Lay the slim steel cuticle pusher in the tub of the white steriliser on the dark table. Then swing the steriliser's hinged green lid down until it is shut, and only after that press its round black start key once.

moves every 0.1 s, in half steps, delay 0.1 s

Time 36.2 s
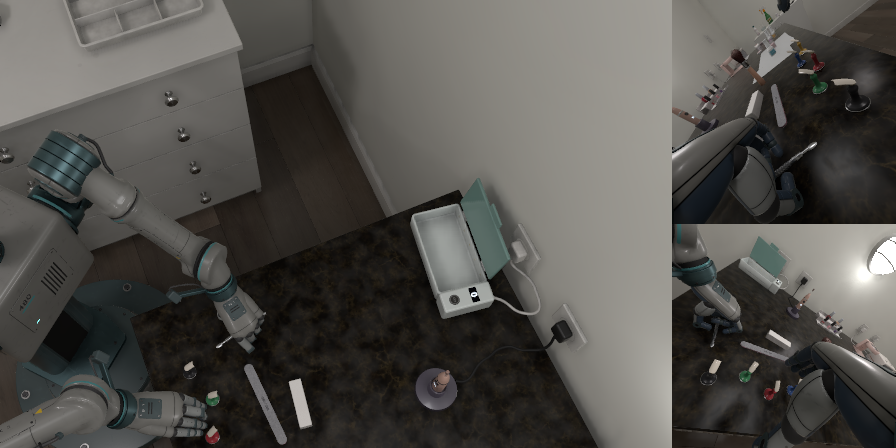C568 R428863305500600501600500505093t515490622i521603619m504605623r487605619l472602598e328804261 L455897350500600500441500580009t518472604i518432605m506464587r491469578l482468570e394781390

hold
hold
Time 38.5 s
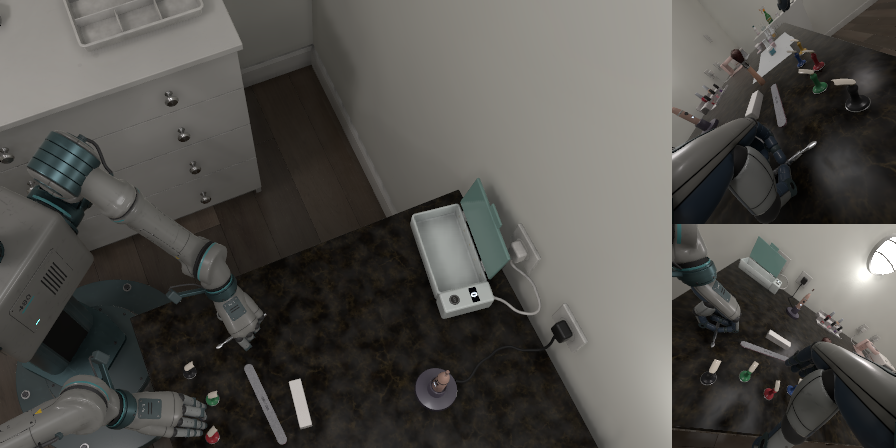C568 R428863305500600501600500505093t515490622i521603619m504605623r487605619l472602598e328804261 L455897351500600500440500580000t518462603i520445602m506467576r492471570l483469562e394781390

hold
L500494500
L500484500
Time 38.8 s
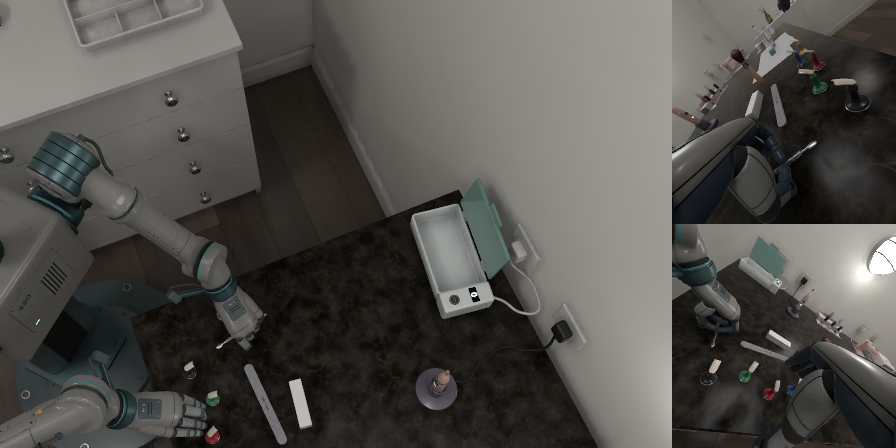C568 R428863305500600501600500505093t515490622i521603619m504605623r487605619l472602598e328804261 L455897351500600500440500580000t518462604i520445603m506467576r492471569l483469561e394781390

L500474500
L498466501
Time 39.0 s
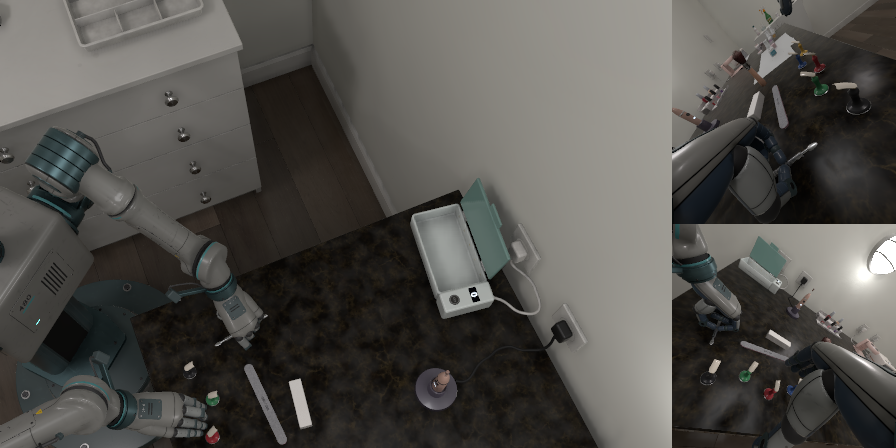C568 R428863305500600501600500505093t515490622i521603619m504605623r487605619l472602598e328804261 L455894351500600500440500580000t518462604i520446602m506467576r492471569l483469561e393780391

L498464501
L499468498
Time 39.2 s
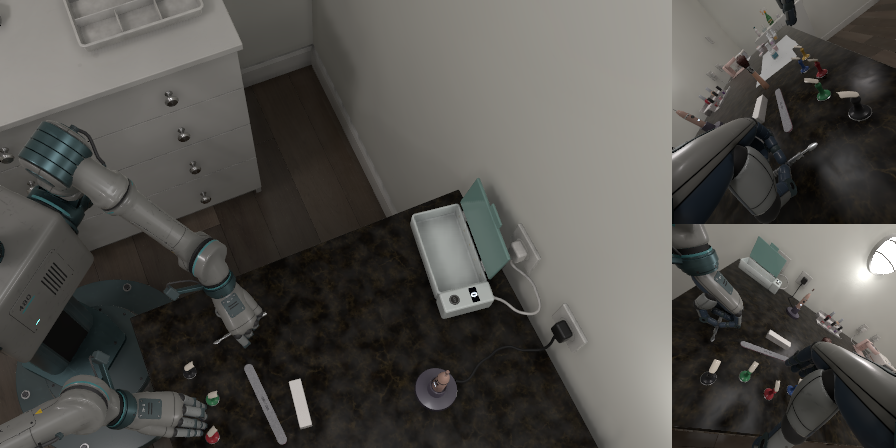C568 R428863305500600501600500505093t515490622i521603619m504605623r487605619l472602598e328804261 L454890351500600500440500580000t518462604i520446602m506467576r492471569l483469561e390779393

L502480499t500497498i500503499r500500498
hold
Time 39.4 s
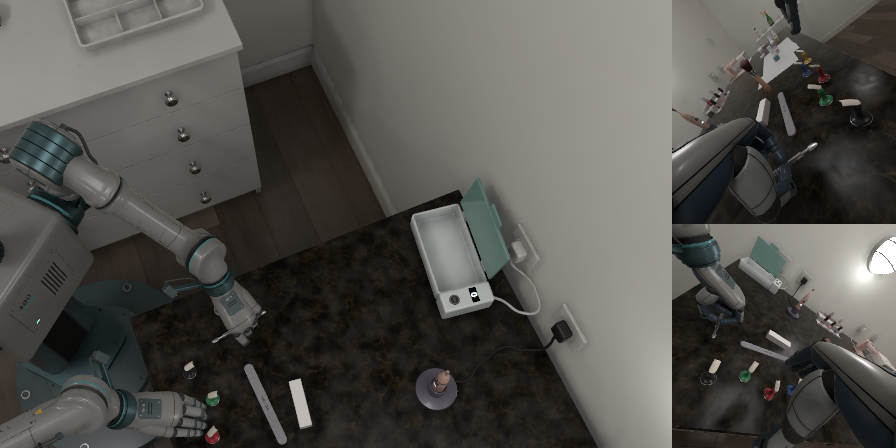C568 R428863305500600501600500505093t515490622i521603619m504605623r487605619l472602598e328804261 L454887351500600500440500580000t518462604i520446602m506467576r492471569l483469561e387778393

L500500500
hold
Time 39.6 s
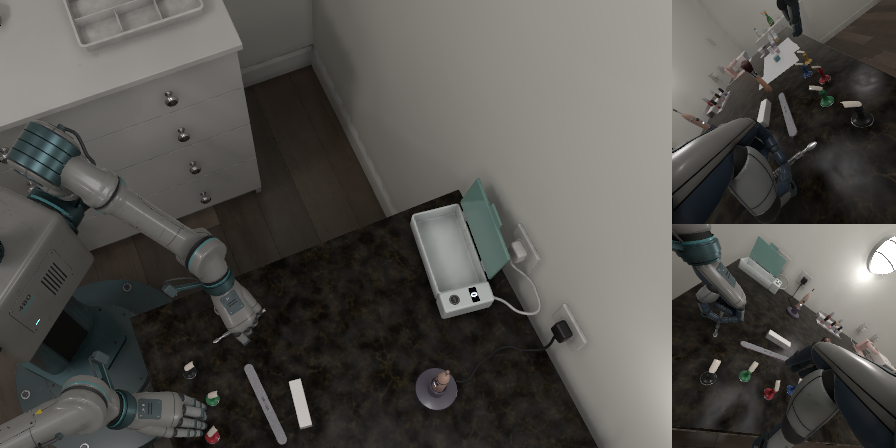C568 R428863305500600501600500505093t515490622i521603619m504605623r487605619l472602598e328804261 L455887351500600500440500580000t518462604i520446603m506467576r492470568l483469561e386778393

L503498501
L518490507499496498500
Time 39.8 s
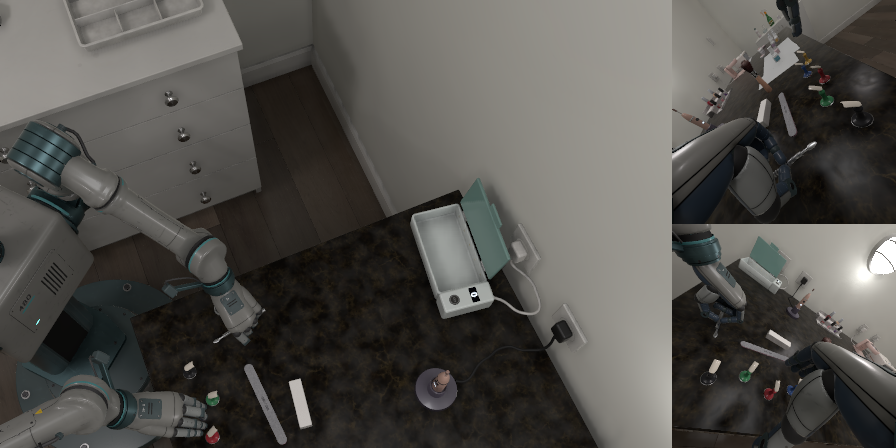C568 R428863305500600501600500505093t515490622i521603619m504605623r487605619l472602598e328804261 L455887351500600500440500580000t518462604i520446603m506467576r492470568l483469561e386778393

L539478516497490497500
L558468525496486495500
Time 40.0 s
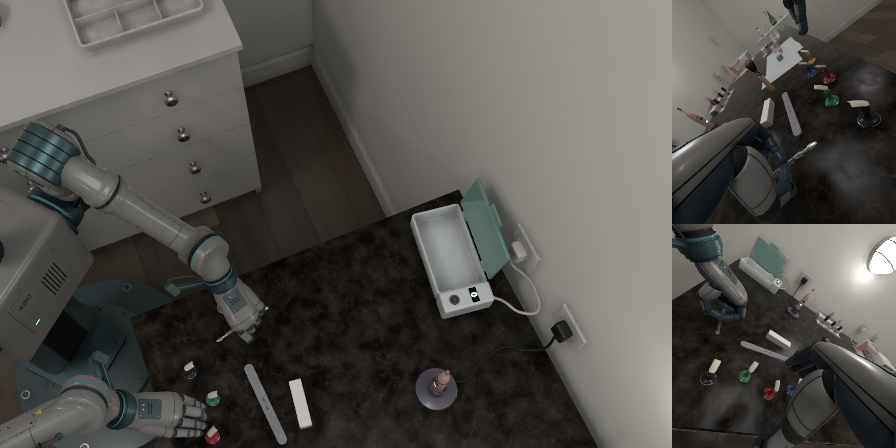C568 R428863305500600501600500505093t515490622i521603619m504605623r487605619l472602598e328804261 L457885352501600500439501579000t518462604i520446603m506467576r492470568l483469561e386778393

L574462532495484493500
L583462537492480492500
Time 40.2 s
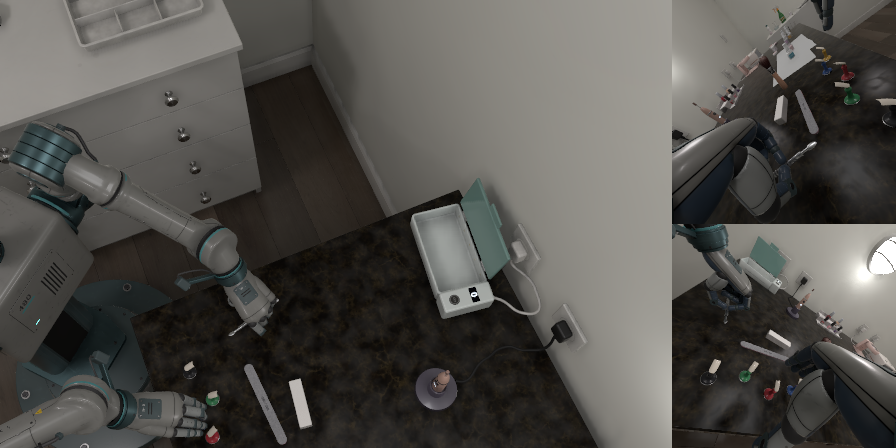C568 R428863305500600501600500505093t515490622i521603619m504605623r487605619l472602598e328804261 L464882355503600498434503575000t518462604i520446603m506467576r492470568l483469561e386779393

L585466538492480492500e531502511
L588472539494478492500e538506512
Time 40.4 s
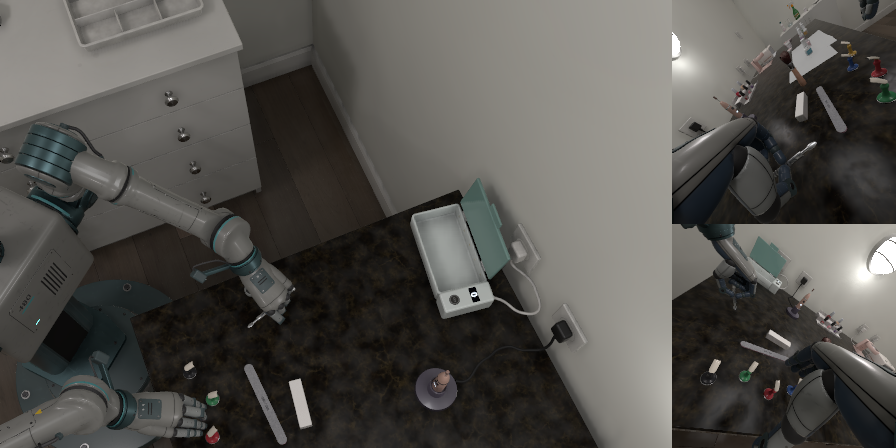C568 R428863305500600501600500505093t515490622i521603619m504605623r487605619l472602598e328804261 L476877360506600495428508569000t518462604i520446603m506467576r492470568l483469561e391779394

L590478538494478492500e541510511
L590484538492478490500e546512511
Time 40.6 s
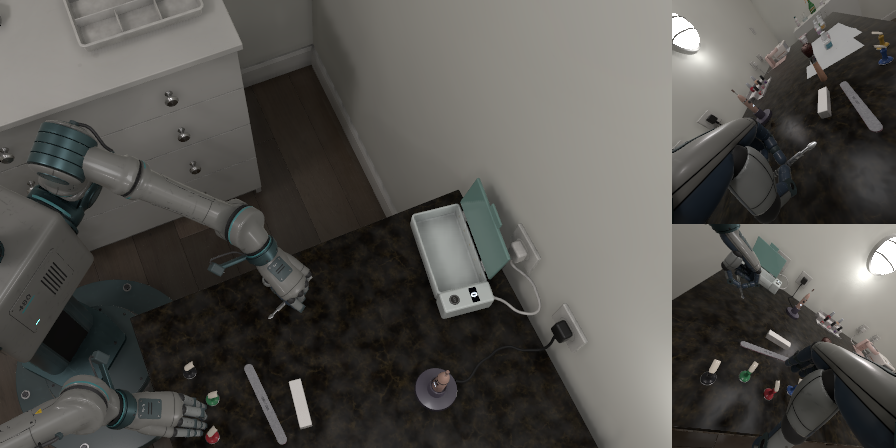C568 R428863305500600501600500505093t515490622i521603619m504605623r487605619l472602598e328804261 L484875363509599494424511564000t518462604i520446603m506467576r492470568l483469561e393779394

L592490539492476490500e549514512
L593494541494474490500e552518515
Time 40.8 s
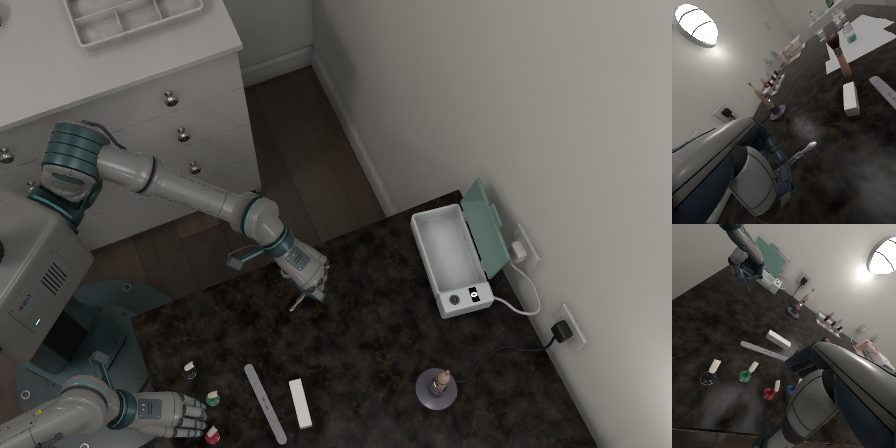C568 R428863305500600501600500505093t515490622i521603619m504605623r487605619l472602598e328804261 L494873367513599492419515557000t518462604i520446603m506467576r492470568l483469561e398781395

L592496539494476490500e552522515
L592496539492476490500
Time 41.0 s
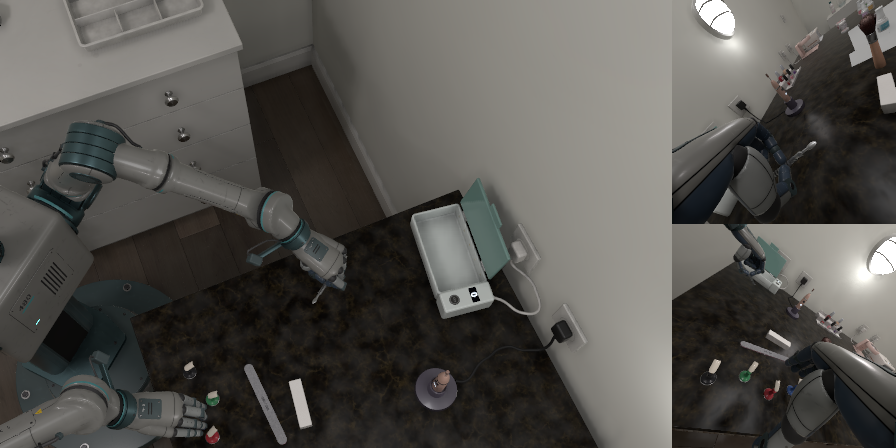C568 R428863305500600501600500505093t515490622i521603619m504605623r487605619l472602598e328804261 L504873372517598491415519548000t518462604i520446603m506467576r492470568l483469561e404783396

L592496539492476490500
L592496539491476489500
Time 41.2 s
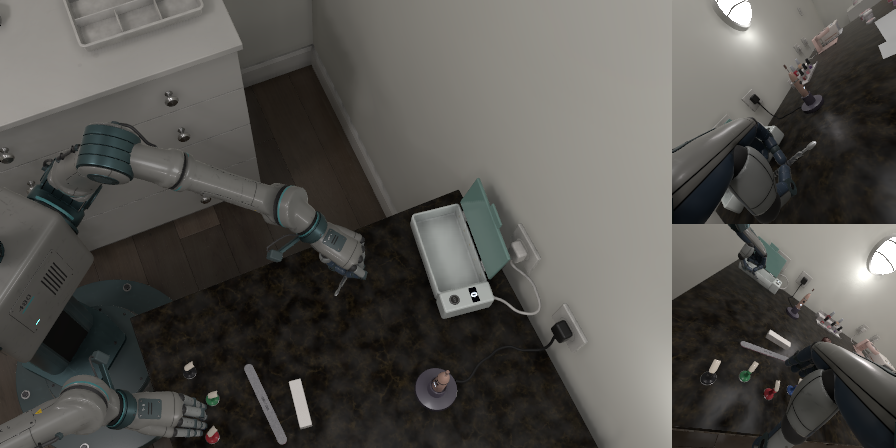C568 R428863305500600501600500505093t515490622i521603619m504605623r487605619l472602598e328804261 L514872376520597489411523540000t518462604i520446603m506467576r492470568l483469561e410786397

L592496539493474488500
L592496539494474490500
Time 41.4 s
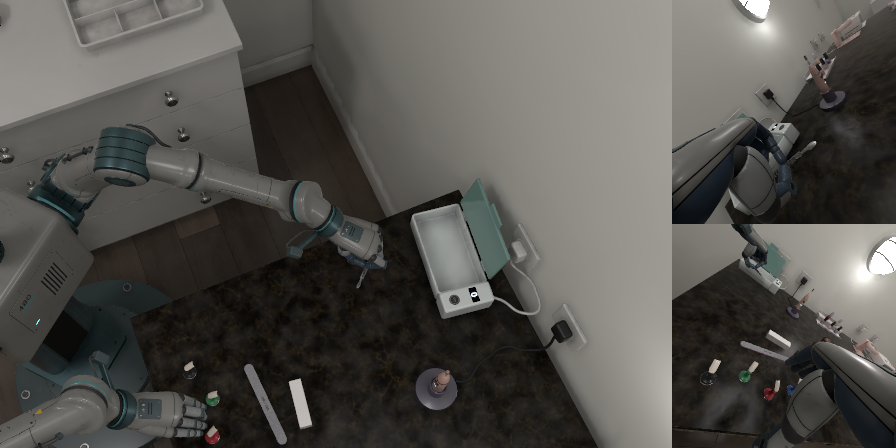C568 R428863305500600501600500505093t515490622i521603619m504605623r487605619l472602598e328804261 L524872381525596488409527531000t518462604i520446603m506467576r492470568l483469561e415789398

L594496537492476490500
L594496537492476490500
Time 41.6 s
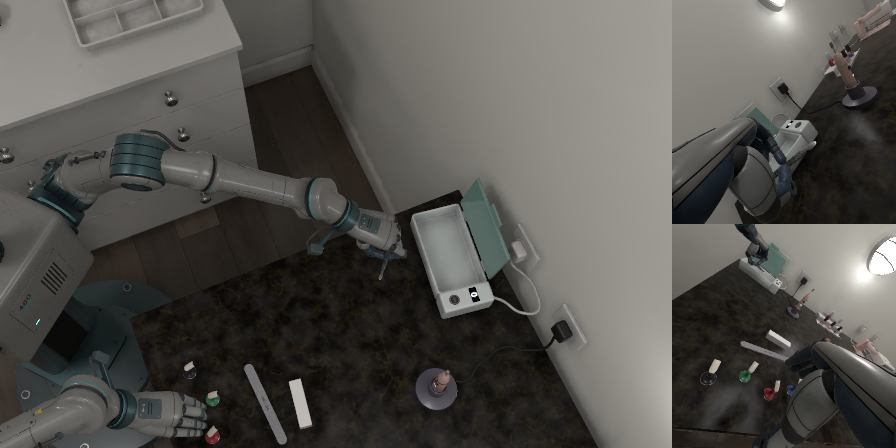C568 R428863305500600501600500505093t515490622i521603619m504605623r487605619l472602598e328804261 L534872385529595488408531522000t518462604i520446603m506467576r492470568l483469561e421794398

L595496540492474490500
L592500537494476490500
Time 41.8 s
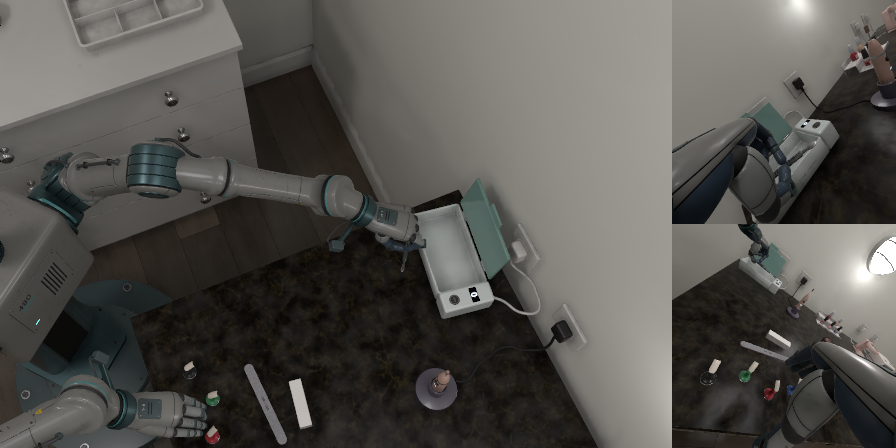C568 R428863305500600501600500505093t515490622i521603619m504605623r487605619l472602598e328804261 L545871390533594488407534513000t518462604i520446603m506467576r492470568l483469561e426800397

L588506534494480490500
L579518528494484492500
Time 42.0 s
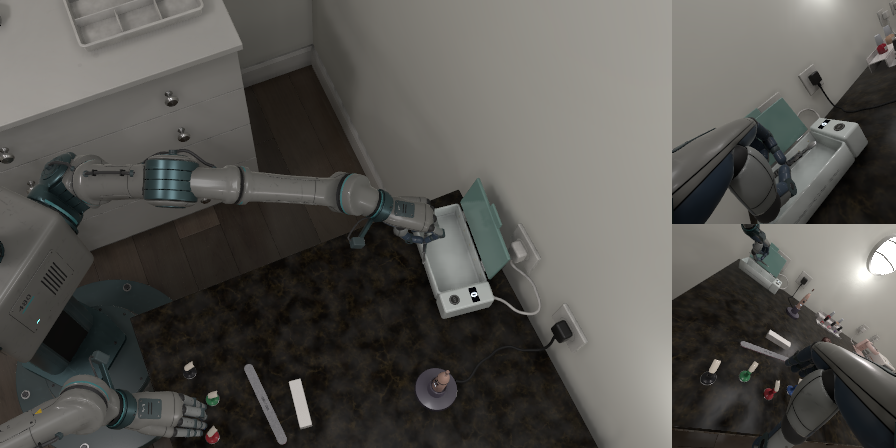C568 R428863305500600501600500505093t515490622i521603619m504605623r487605619l472602598e328804261 L557872395537592489407538503000t518462604i520446603m506467576r492470568l483469561e435812395

L568528523495488493500
L554532514t500496497i500502499
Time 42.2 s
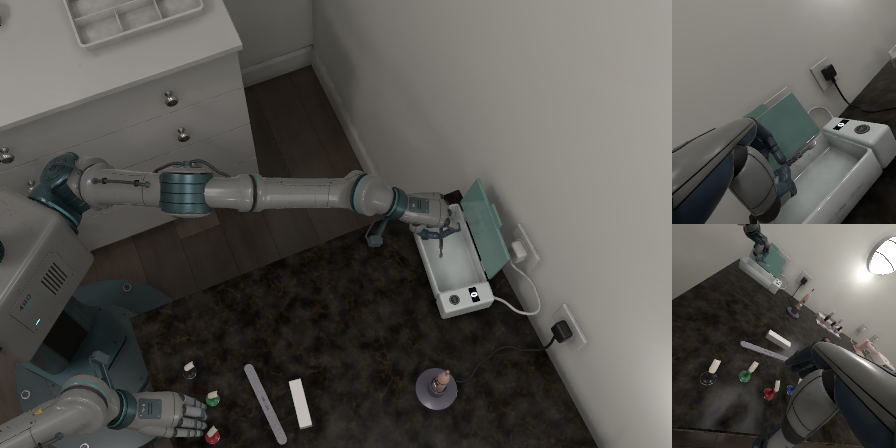C568 R428863305500600501600500505093t515490622i521603619m504605623r487605619l472602598e328804261 L562874397539591489408539499000t518462604i520446603m506467576r492470568l483469561e437817395

L538530508
L519518505499498498500
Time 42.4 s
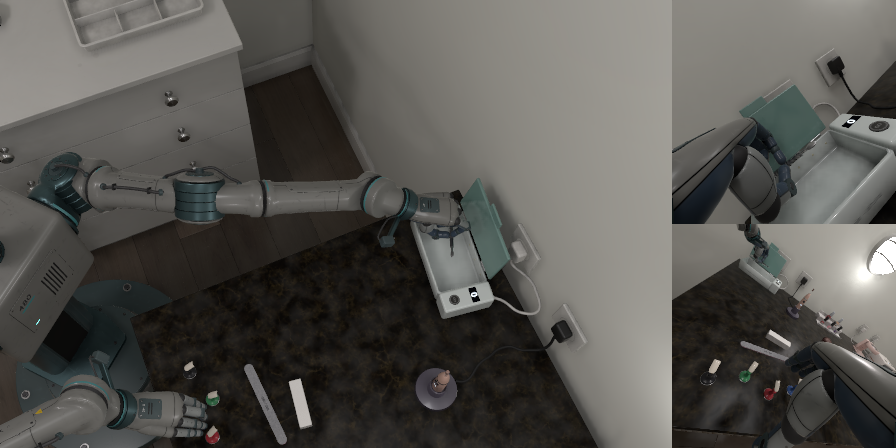C568 R428863305500600501600500505093t515490622i521603619m504605623r487605619l472602598e328804261 L568877398540591489408540497000t518462604i519446603m506467576r492470568l483469561e441827396

hold
hold
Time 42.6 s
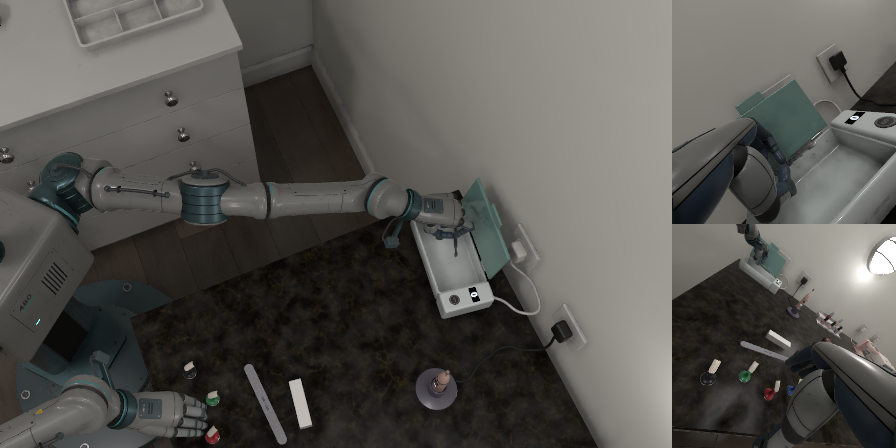C568 R428863305500600501600500505093t515490622i521603619m504605623r487605619l472602598e328804261 L569879399540591489408540497000t517462604i519445603m506467576r492470568l483469561e443832398

hold
L506516500503500501500
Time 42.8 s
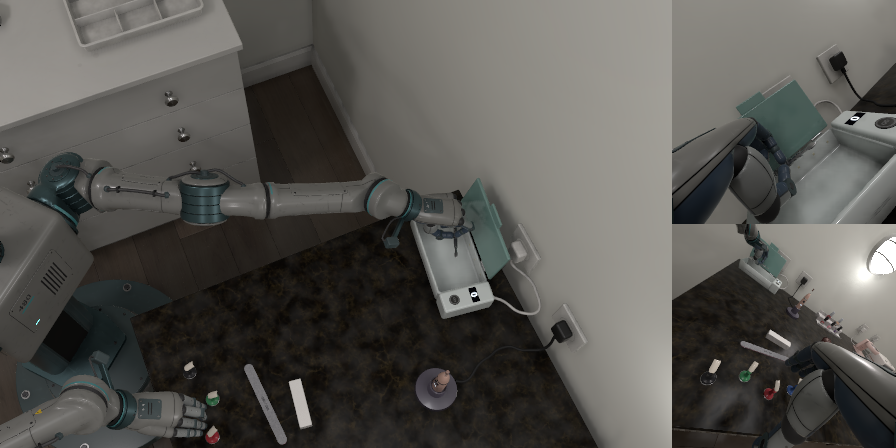C568 R428863305500600501600500505093t515490622i521603619m504605623r487605619l472602598e328804261 L569879399540591489409540496000t517462604i519445603m506467576r492470568l483469561e443832398

L508532499503502503500
L508540499502502504500
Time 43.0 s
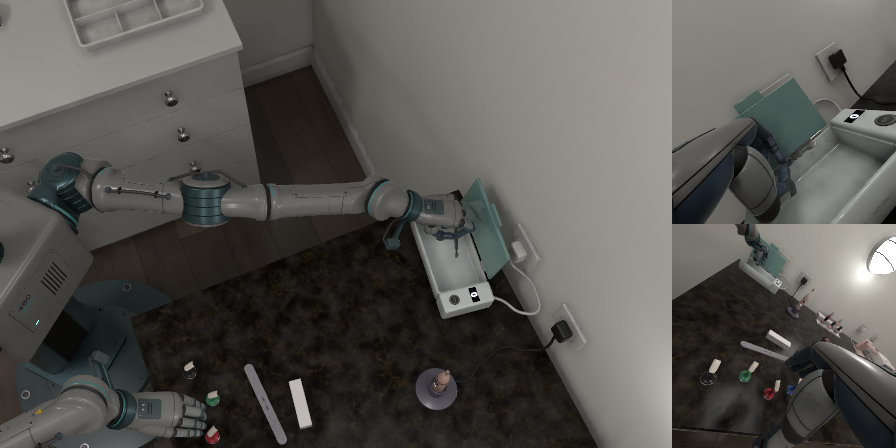C568 R428863305500600501600500505093t515490622i521603619m504605623r487605619l472602598e328804261 L570881399540591490408540497000t517462604i519445603m506467576r492470568l483469561e443834398

L506534500501502502500
L503532501
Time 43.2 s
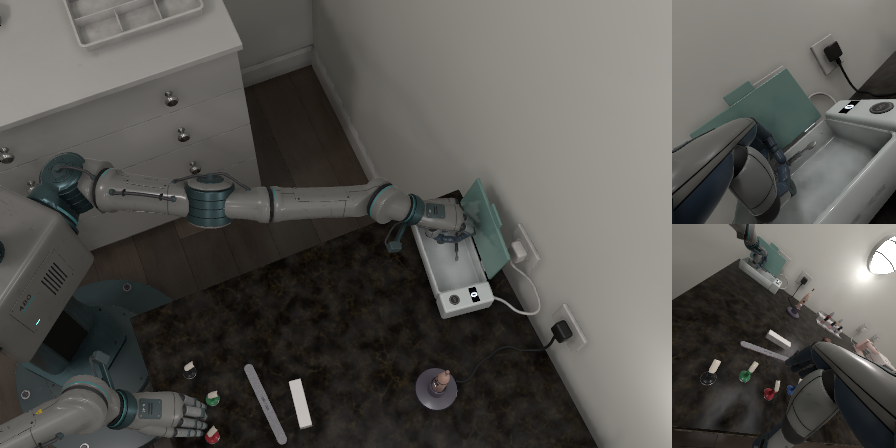C568 R428863305500600501600500505093t515490622i521603619m504605623r487605619l472602598e328804261 L571885399538592491408538498000t517462604i519445603m506467576r492470568l483469561e444838400

L502528499500500500500
L502524499
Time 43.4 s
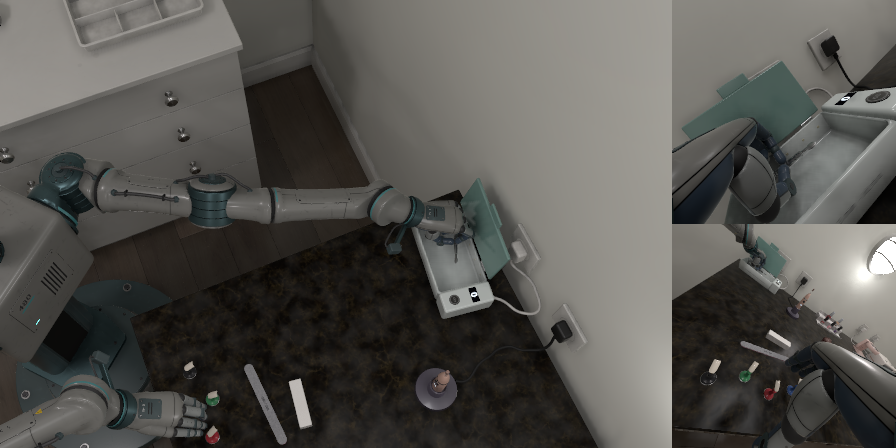C568 R428863305500600501600500505093t515490622i521603619m504605623r487605619l472602598e328804261 L571889399538592490408538498000t517462604i519445603m506467576r492470568l483469561e445841401

L501518502
L501510502
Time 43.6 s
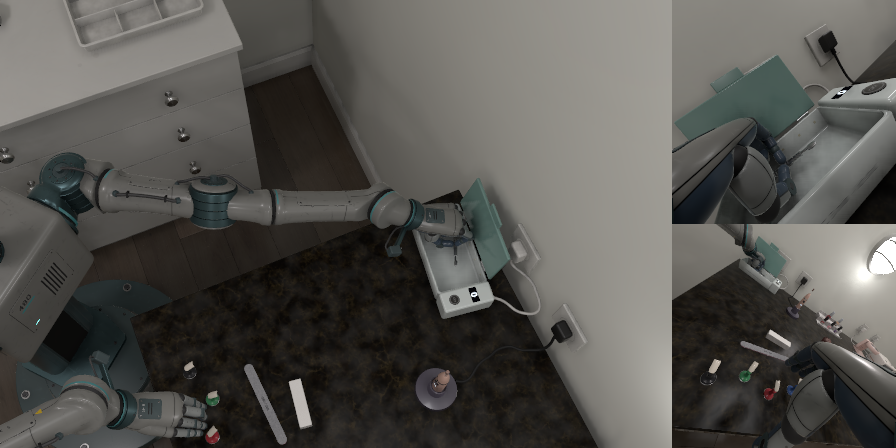C568 R428863305500600501600500505093t515490622i521603619m504605623r487605619l472602598e328804261 L571891399538592491408538498000t517462604i519445603m506467576r492470568l483469561e445843402

hold
hold
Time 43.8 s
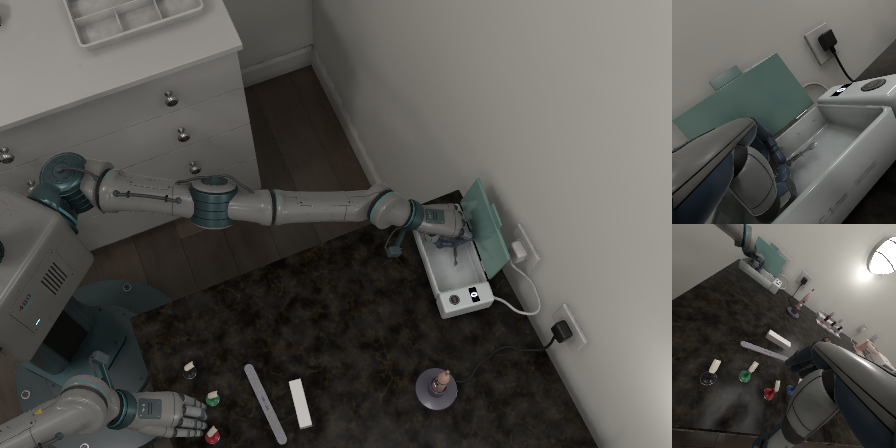C568 R428863305500600501600500505093t515490622i521603619m504605623r487605619l472602598e328804261 L571892399538592491408538498000t517462604i519445603m506467575r492470568l483469561e445844402

hold
hold
L497502499t501497498
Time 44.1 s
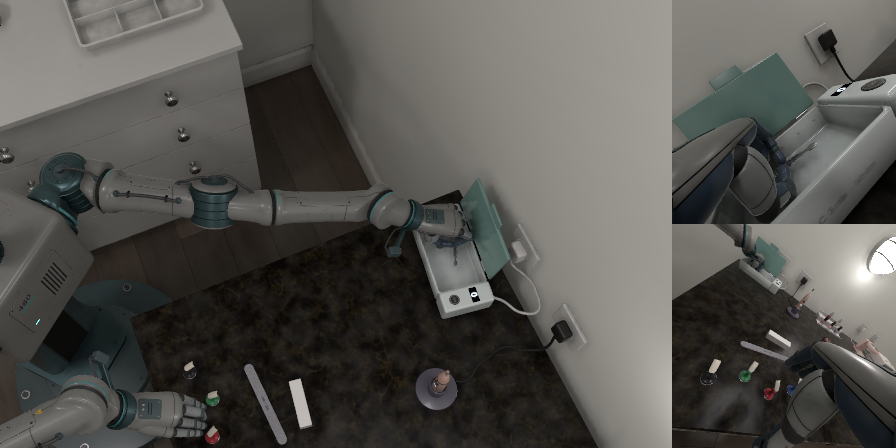C568 R428863305500600501600500505093t515490622i521603619m504605623r487605619l472602598e328804261 L571892399538592491408538498000t517462604i519445603m506467575r492470568l483469561e445844402

L496502500t500499500i500501500r500500499
L495500498t500501500i500499500r501500500
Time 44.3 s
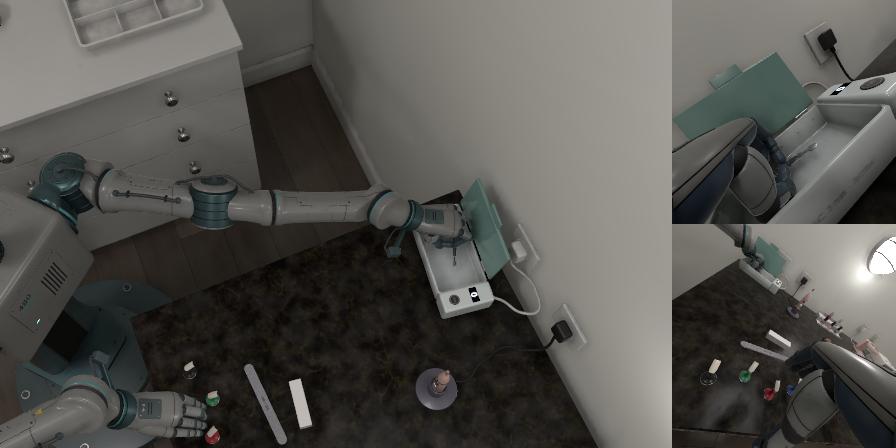C568 R428863305500600501600500505093t515490622i521603619m504605623r487605619l472602598e328804261 L571892399538592491408538498000t517462604i519445603m506467575r492470568l483469561e445844402

L495496498t500503500i500497501r499500500
L497482497t500503500r499500500
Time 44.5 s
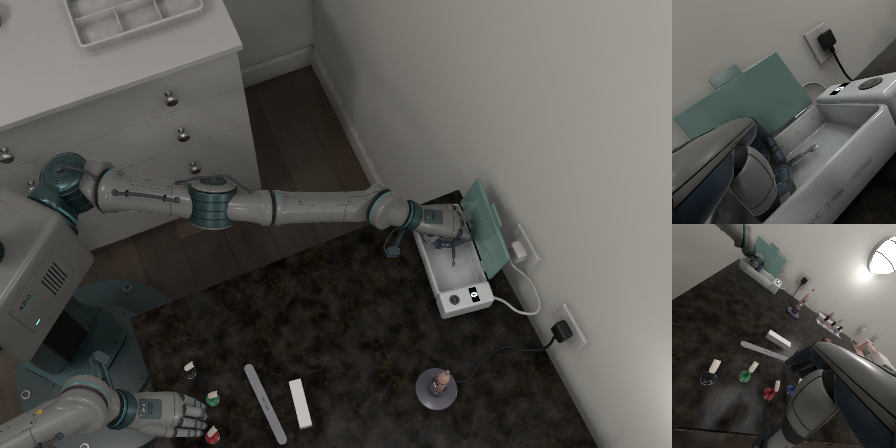C568 R428863305500600501600500505093t515490622i521603619m504605623r487605619l472602598e328804261 L570892399538592490408538498000t517462604i519445603m506467576r493470569l483469561e445842401

L497466499t500501500i499496501m500499503r499500503l500500504
L493448499m500500506l499500506
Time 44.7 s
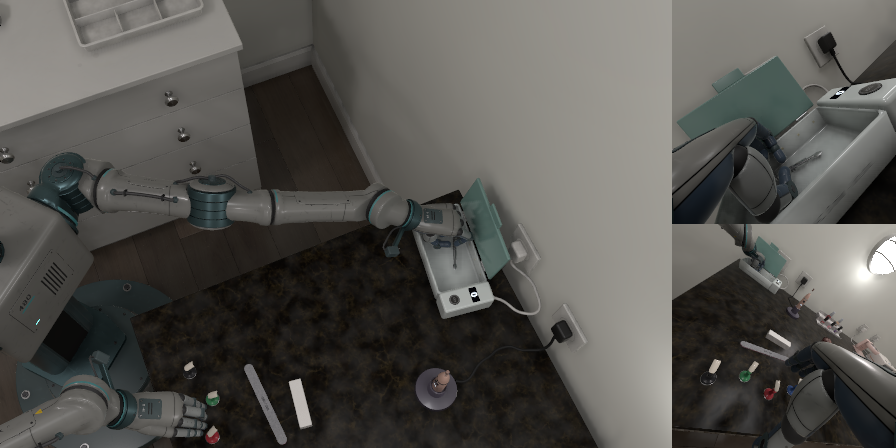C568 R428863305500600501600500505093t515490622i521603619m504605623r487605619l472602598e328804261 L570890398538592490408538498000t517464604i519443604m506467576r492470569l483469561e444841400

L488440497m500500506r499498505l499499505
L485446495m500499505r500499503l500499504
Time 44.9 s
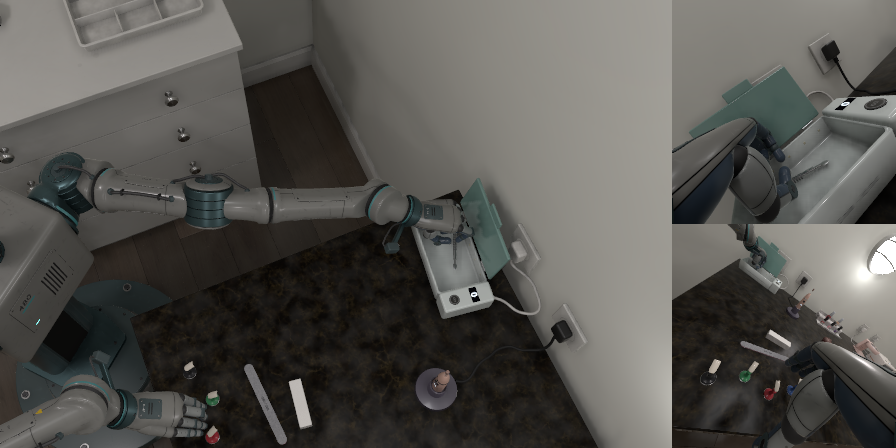C568 R428863305500600501600500505093t515490622i521603619m504605623r487605619l472602598e328804261 L569884398538592490408538498000t517464604i519441605m507467580r492470572l482469565e444837398

L488460497m500499503r500499503e490460491
L493480499i500500499m500499503r500500502l500499502
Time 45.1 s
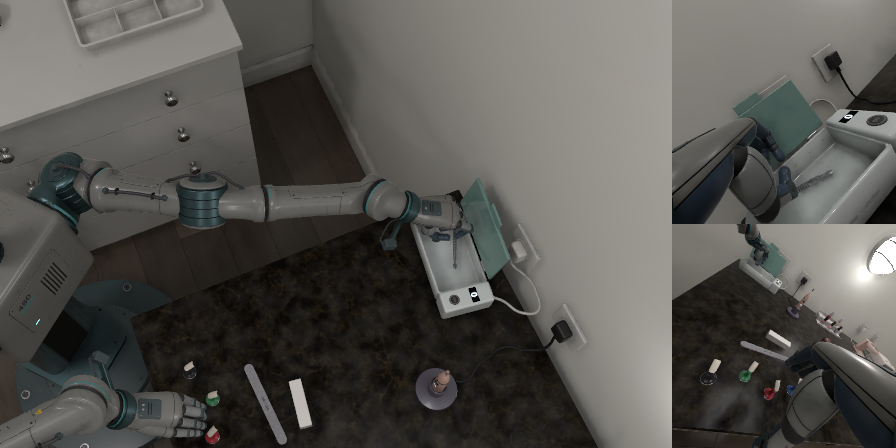C568 R428863305500600501600500505093t515490622i521603619m504605623r487605619l472602598e328804261 L567877398538592490408538498000t517464604i519440605m507466583r492469575l482468567e442829396

L498494501m500499503r500500502l500499502
Lr500500502l500499502
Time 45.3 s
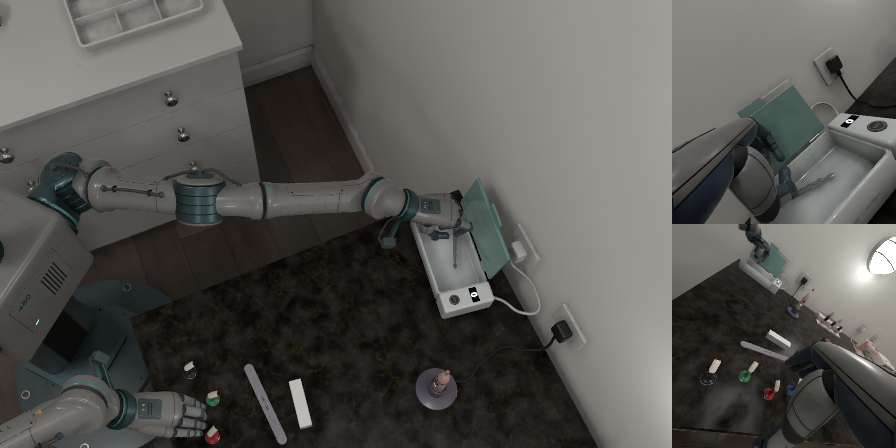C568 R428863305500600501600500505093t515490622i521603619m504605623r487605619l472602598e328804261 L567877398538592490408538498000t517464604i519440604m507466584r492469576l482468568e441828396

Lm500498501
L499498503t500505500i499494501m500498501l500500502
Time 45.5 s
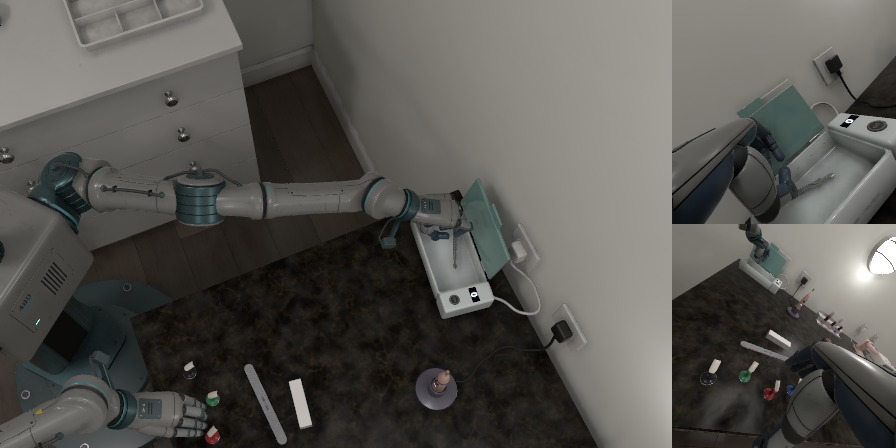C568 R428863305500600501600500505093t515490622i521603619m504605623r487605619l472602598e328804261 L567876398538592491408538498000t517464604i519440604m507465586r492469578l482467569e441828396

L499484507502498499500t498517502i497483501
L497470514503496497500t497520508i496475511
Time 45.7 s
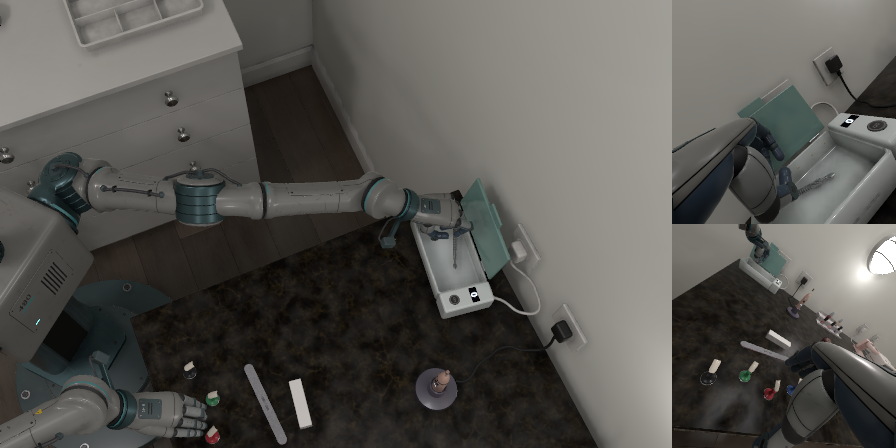C568 R428863305500600501600500505093t515490622i521603619m504605623r487605619l472602598e328804261 L567876398538592491408538498001t517467604i518437604m507464586r492469578l482467570e441828396

L495462519504496494500t498521516i497479517
L494462522504496494500t499516513i499488513
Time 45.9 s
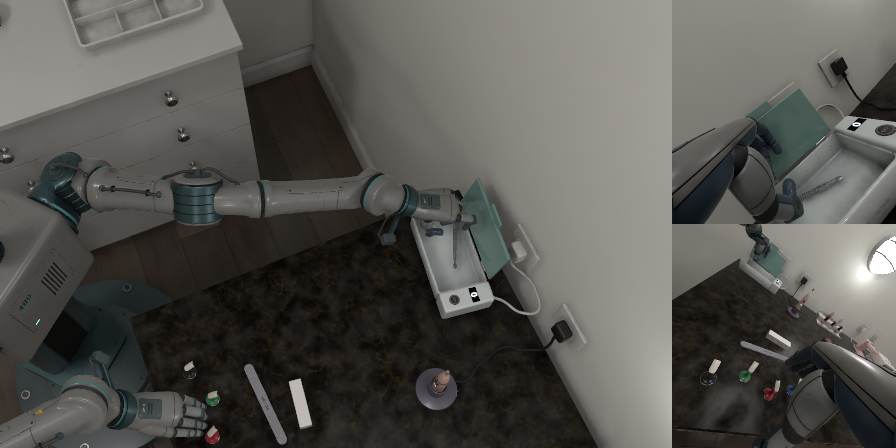C568 R428863305500600501600500505093t515490622i521603619m504605623r487605619l472602598e328804261 L566872400540591493408540497024t515481610i515420612m507464586r492469578l482468570e441826395

L495462524505496496500
L496464526507494495500t500505502i500497500
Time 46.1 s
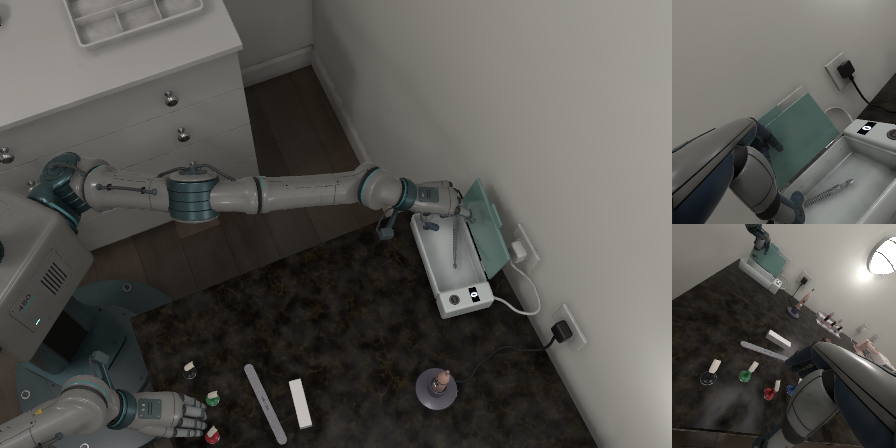C568 R428863305500600501600500505093t515490622i521603619m504605623r487605619l472602598e328804261 L566868402542591494409542496038t515492619i515412621m507464586r492469578l482468570e439823395

L495466528506494493500i500498500
L493466529504496494500i500498500
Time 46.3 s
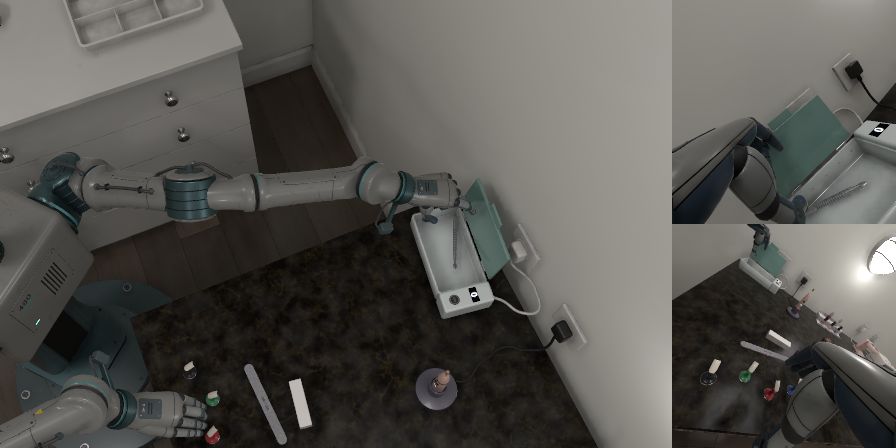C568 R428863305500600501600500505093t515490622i521603619m504605623r487605619l472602598e328804261 L565864405544590498410544496041t515494620i515411621m507464586r492469578l482468570e438820395

L493466529504494494500t500501500
L495468528506494493500
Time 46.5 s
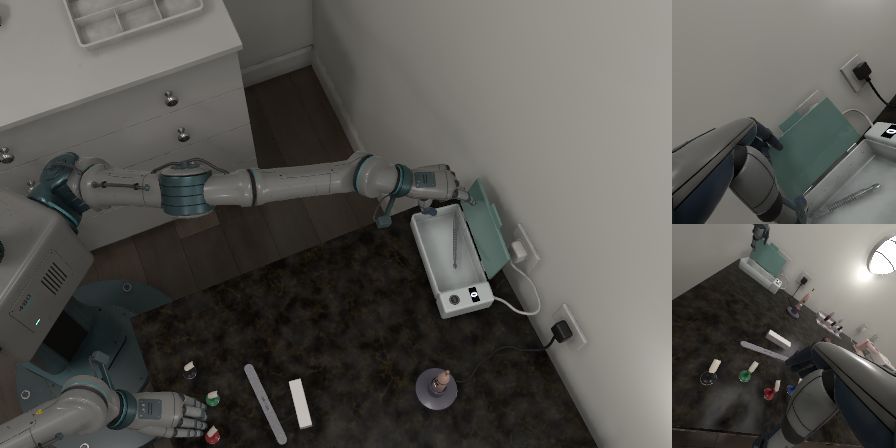C568 R428863305500600501600500505093t515490622i521603619m504605623r487605619l472602598e328804261 L565860409546589500411546495042t515494621i515410621m507464586r492469578l482468570e437817395

L495472524505496496500
L496478521503496497500
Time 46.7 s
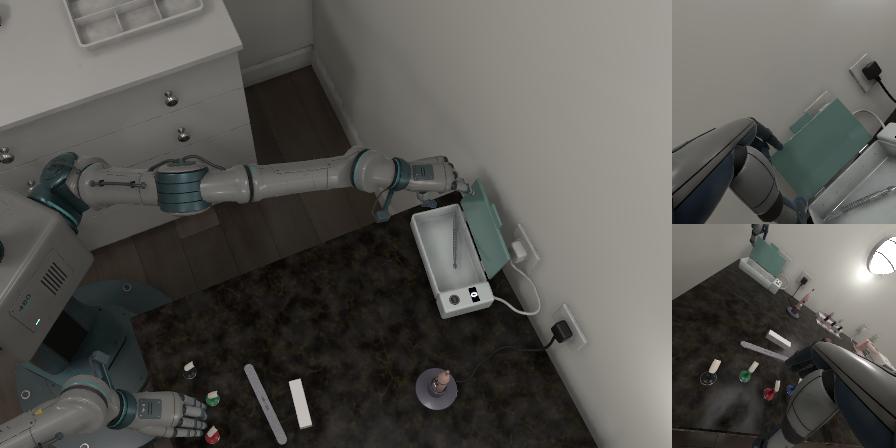C568 R428863305500600501600500505093t515490622i521603619m504605623r487605619l472602598e328804261 L564856412548587503413549494043t515495621i515410621m507464586r492469578l482468570e436815395

L498488512
hold
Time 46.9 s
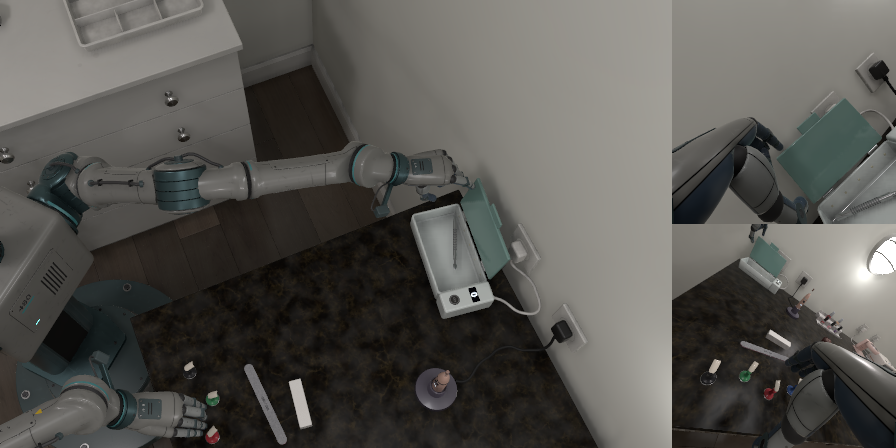C568 R428863305500600501600500505093t515490622i521603619m504605623r487605619l472602598e328804261 L564854414549587504413550493043t515495621i515410621m507464586r492469578l482468570e435813396

hold
hold
L520500507
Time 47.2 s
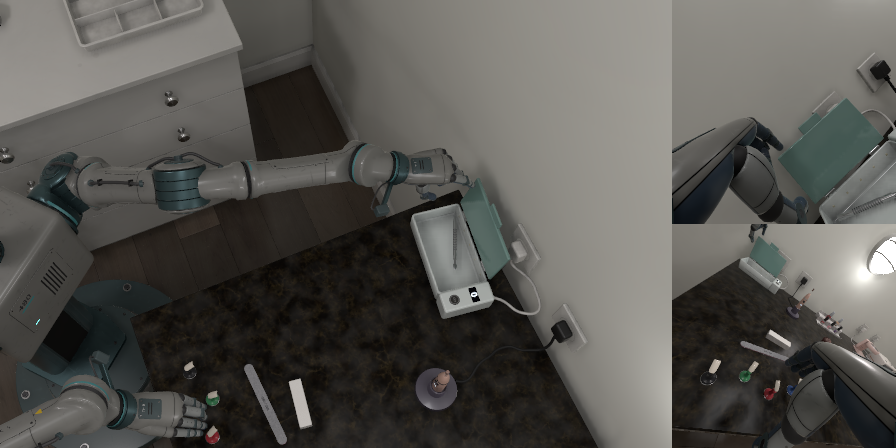C568 R428863305500600501600500505093t515490622i521603619m504605623r487605619l472602598e328804261 L564854414549587504413550493043t515495621i515410621m507464586r492469578l482468570e435813396

L539500514
L546508516
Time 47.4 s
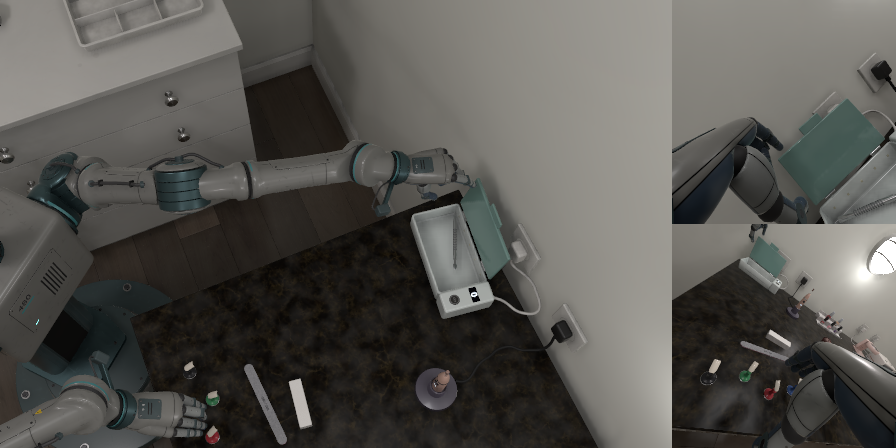C568 R428863305500600501600500505093t515490622i521603619m504605623r487605619l472602598e328804261 L565854415550587504413550493043t515495621i515410621m507464586r492469578l482468570e437816396

L541512511499500498500
L528520505
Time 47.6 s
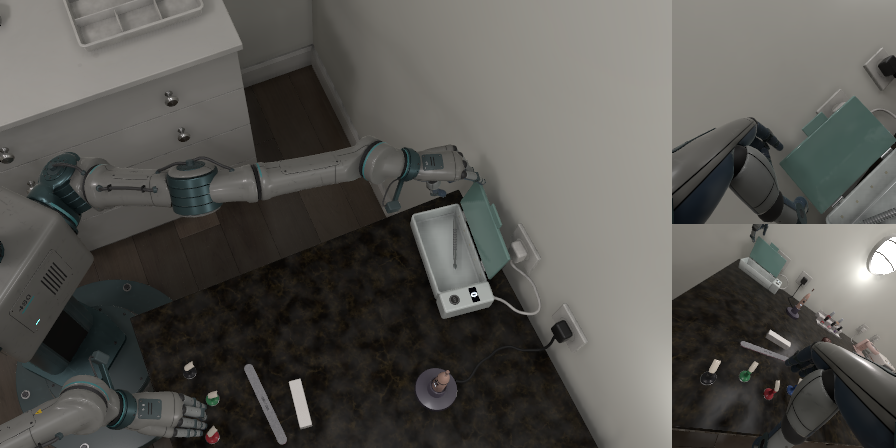C568 R428863305500600501600500505093t515490622i521603619m504605623r487605619l472602598e328804261 L570855416549587504413549493043t515495621i515410621m507464586r492469578l482468570e441823399

L514524503501500497500
L507526501
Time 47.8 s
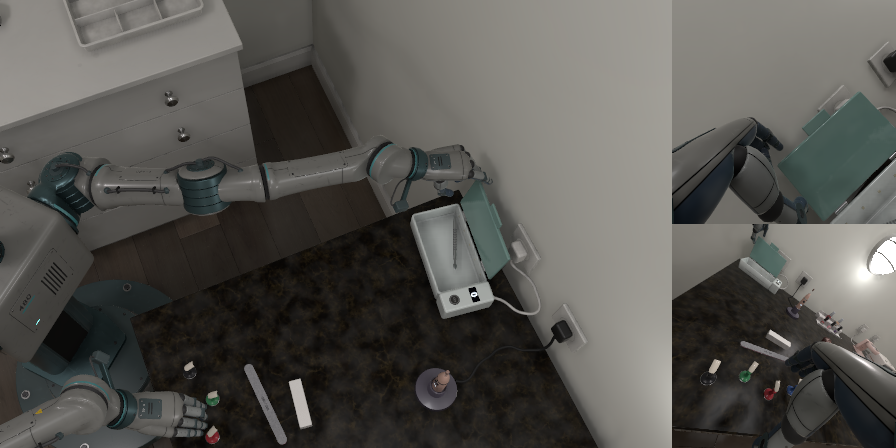C568 R428863305500600501600500505093t515490622i521603619m504605623r487605619l472602598e328804261 L574857417549587504413549493043t515495621i515410621m507464586r492469578l482468570e443830403

L503526501
L497520499
